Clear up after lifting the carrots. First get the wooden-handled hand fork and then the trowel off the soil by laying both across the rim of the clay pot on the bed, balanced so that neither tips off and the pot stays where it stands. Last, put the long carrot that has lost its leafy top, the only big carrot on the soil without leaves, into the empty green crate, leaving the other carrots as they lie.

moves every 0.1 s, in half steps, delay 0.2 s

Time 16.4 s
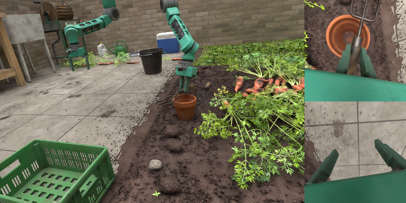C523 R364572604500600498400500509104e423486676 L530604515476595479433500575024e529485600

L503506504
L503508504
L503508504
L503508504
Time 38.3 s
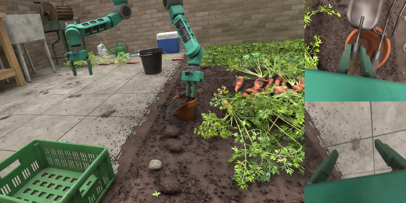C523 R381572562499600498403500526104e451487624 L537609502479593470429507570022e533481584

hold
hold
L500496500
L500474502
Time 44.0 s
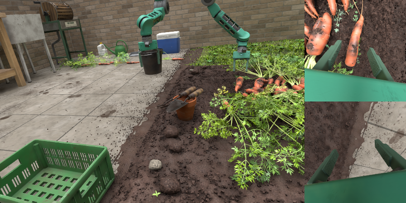C523 R488572574501600498403500476104e520487662 L648615609480590461411500546073e606483654

hold
L502500500
L502512498
L499530496
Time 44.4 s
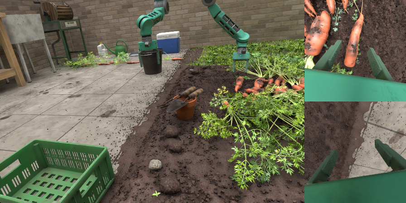C523 R488572574501600498403500476104e520487662 L648615609480590461411500546073e606483654

L497550496500498500500
L497566496
L497570494
L499562494
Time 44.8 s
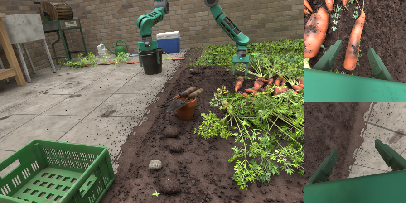C523 R488572574501600498403500476104e520487662 L647624609480590461411500545073e613486651

L501550496
L501542496
L502530498
hold
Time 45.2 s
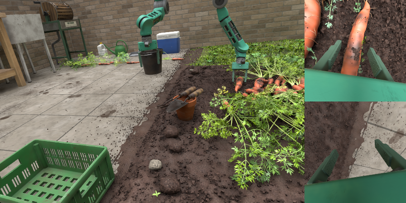C523 R488572574501600498403500476104e520487662 L647634608481590461411500545073e627489646

hold
hold
hold
L500500500500498500460
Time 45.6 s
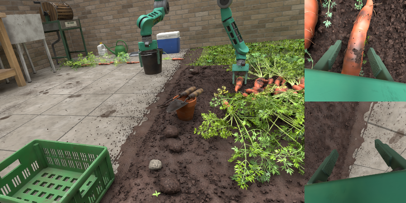C523 R488572574501600498403500476104e520487662 L647636608481590461411500545073e631490645

hold
hold
hold
hold
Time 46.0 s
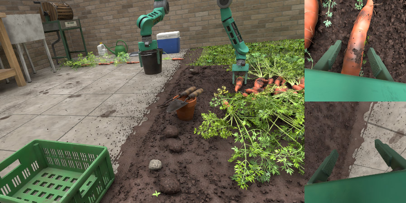C523 R488572574501600498403500476104e520487662 L647636608481590461410500544073e631490645

hold
hold
hold
hold
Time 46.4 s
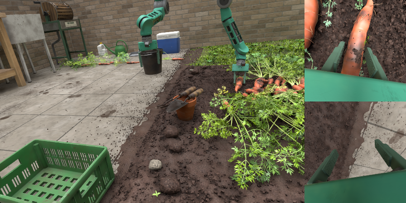C523 R488572574501600498403500476104e520487662 L647636608481590461410500544047e631490645

hold
hold
hold
L498486500
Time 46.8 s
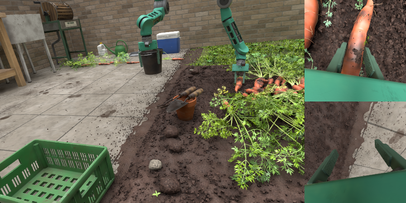C523 R488572574501600498403500476104e520487662 L647636608481590461410500544045e631490645

L500460500
L498430500
L500400502
L505382505
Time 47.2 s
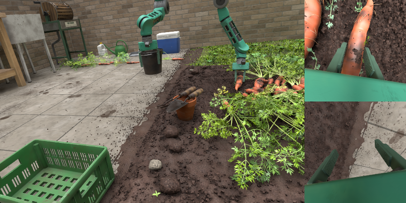C523 R488572574500600498403500476104e520487662 L647629608481590461410500544045e620488650

L518376510500498500500
L529378516502494500500
L538384523502492500500
L545390532502490500500
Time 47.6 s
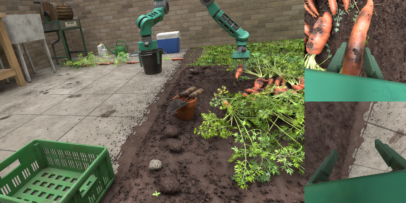C523 R488572574500600498403500476104e520487662 L649606610482591462410500543045e600479655

L552396539504488499500
L563404548504486497500
L573416556506484497500
L580434565506482499500
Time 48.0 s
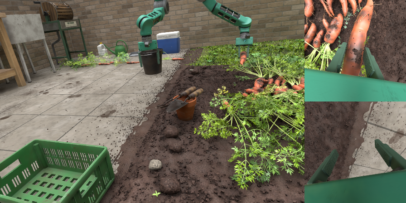C523 R488572574500600498403500476104e520487662 L659586617486592462406500535045e591473648

L589448574508478499500
L585464573508480499500
L569478561506484497500
L549488544504488499500
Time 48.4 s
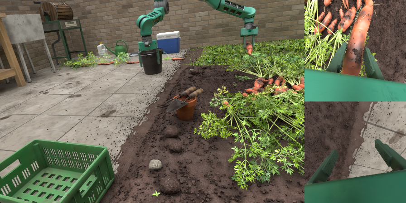C523 R488572574501600498403500476104e520487662 L674575631491593465403500523045e596474638

L523494521502494500500
L507498507
hold
hold
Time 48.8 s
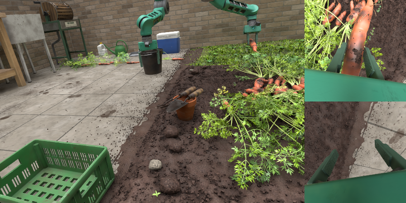C523 R488572574501600498403500476104e520487662 L680573636493594467402499518045e600476637

hold
B504498495
B510495486
B519492475
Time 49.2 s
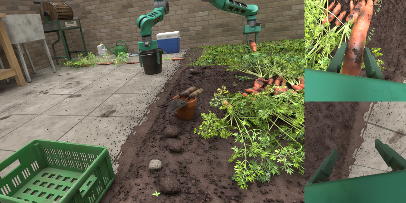C523 R488572574501600498403500477104e520487661 L680573636493594467402500518045e600476636

B527488464
B534484454
B541480445
B546478438
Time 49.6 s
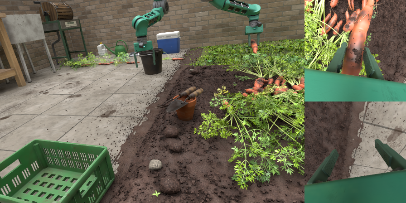C523 R477572572500600497401500486104e517487656 L674573615490594467404500528045e594476623

B551475430
B555472424
B558470421
B559470420
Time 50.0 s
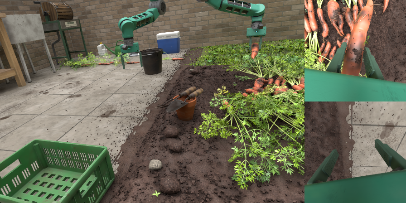C523 R453572573500600498400500506104e509487647 L655573575484594470411500546045e578476599

B560470418
B559470418
B557471421
B554472426
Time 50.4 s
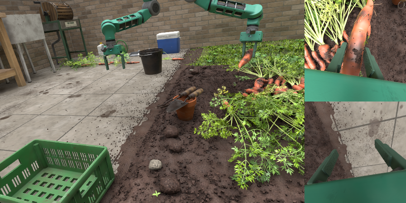C523 R425572578499600497405500530104e497487638 L621574533477594475425500566045e553476575

B552474430
B546477437
B541481444
B535484453
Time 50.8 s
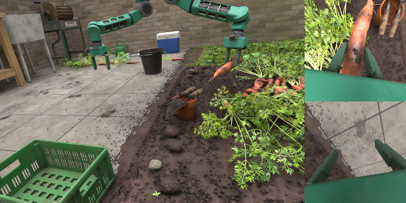C523 R401571589499600498413500549104e485487632 L584574504472594480440499580045e527476559

B528487462
B520491473
B512495483
B505498492
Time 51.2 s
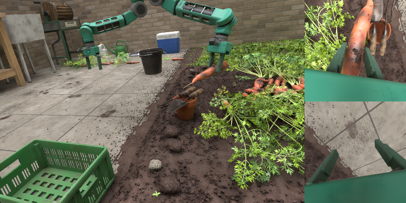C523 R390571597498600498419500559104e478487630 L562574491470594483450500586045e511476553

B505502492
B512507484
B522511472
B532514460
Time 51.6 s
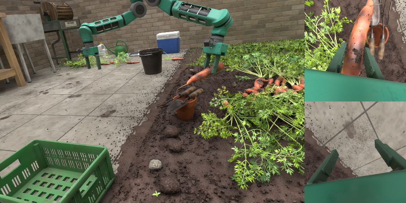C523 R391572600499600498421500561104e478487628 L559574489470594484453500588045e508476550

B540517450
B546519442
B551521435
B556523428
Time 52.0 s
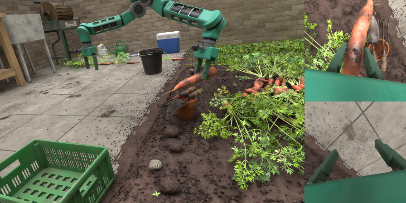C523 R385571598498600498430500571104e477487616 L536574465468594489465500594045e496476534

B560525424
B563526420
B564526419
B564526418
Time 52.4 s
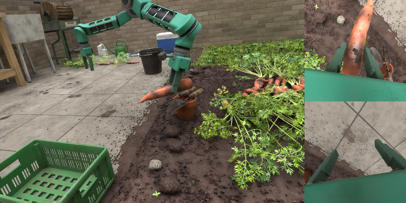C523 R379572599498600498447500585104e472487596 L497573436466594496487500599045e473476512

B563525419
B560524424
B557523428
B552522434
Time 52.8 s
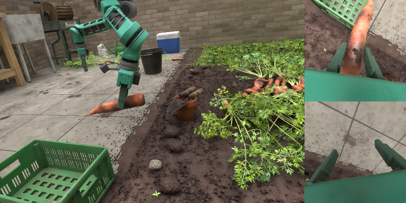C523 R372572602498600499469500595104e462487578 L449573416466594504510500599045e443476496

B545519441
B538517450
B531514460
B523511470
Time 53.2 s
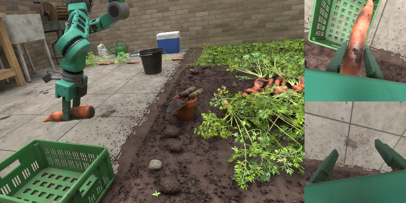C523 R367571606497600499486500599104e452487566 L410573408467594510527500596045e419476488

B514506481
hold
hold
hold
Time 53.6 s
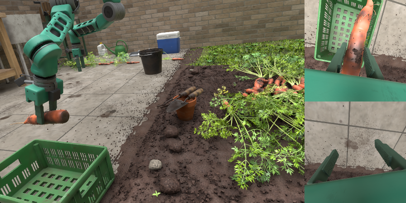C523 R365572607497600500492500600104e448487562 L395573408468594512533500594045e410476487

hold
hold
hold
hold
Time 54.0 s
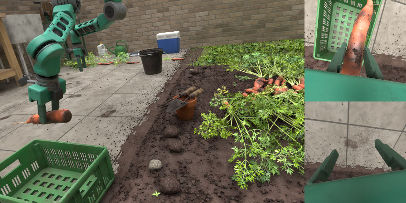C523 R367572608498600500492500600104e448487562 L397574408468594512533500594045e410476487

hold
hold
hold
hold
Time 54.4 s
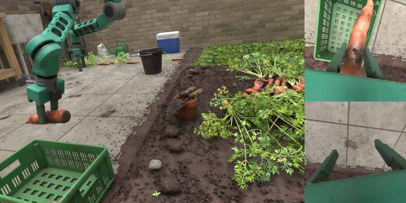C523 R367572608498600500492500600104e448487562 L397574408468594512533500594045e410476487

L486520504
L473546510500500498500
L464576517497500496500
L466590515495500495500
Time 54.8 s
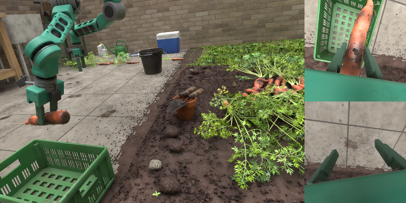C523 R366572607498600500492500600104e448487562 L395578409468594512533499594045e412477486

L473602512495500491500
L482604505494500487500
L494608499491500479500
L504606497490500471500
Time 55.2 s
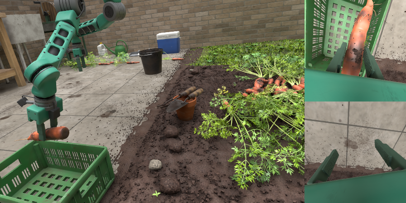C523 R366572608498600500492500600104e448487562 L389597411474596509533500594045e417481481

L510606497489500467500
L510598497488500469500
L507590495488500473500
L507580495491500477500
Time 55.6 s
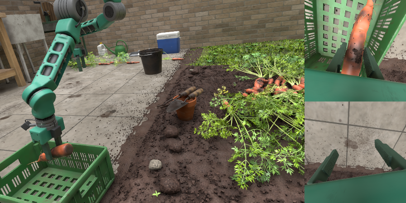C523 R366572608498600500492500600104e448487562 L391618411494600502533500594045e419486469

L505572495493500481500
L506564497494500483500
L504554497496500486500
L502542500497500490500
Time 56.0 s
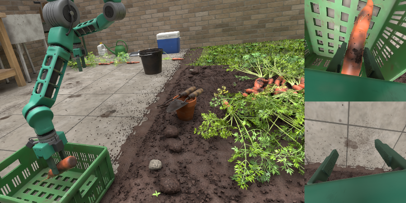C523 R366572608498600500492500600104e448487562 L392633410508600497533500594045e412489453

L502524500
hold
L502502502
hold
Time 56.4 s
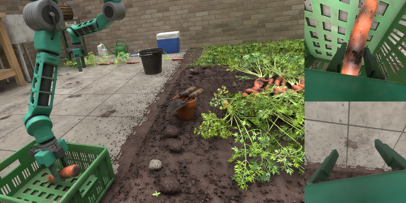C523 R366572607498600500492500600104e448487562 L392639410512599495534501594045e404488442

hold
hold
hold
hold
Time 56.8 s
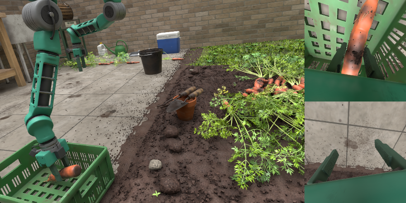C523 R366572608498600500492500600104e448487562 L392639410513599495533500594045e404488441

L497498496
hold
hold
hold
L500500498
